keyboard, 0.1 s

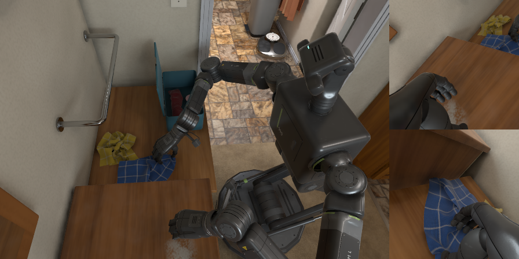R -89 989 580, -4 100 -2, -86 -5 -51, 48, tips 15 15 124, 21 78 125, 4 79 125, -12 79 122, -27 81 109. L 15 798 228, 0 100 0, 97 0 -23, 55, tips 15 -12 124, 21 -82 125, 4 -82 125, -12 -82 121, -27 -84 109. Base. Camera 1021, 3 80 60, 100 -3 0

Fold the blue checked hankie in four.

R> f1 e1 x1 L> x1
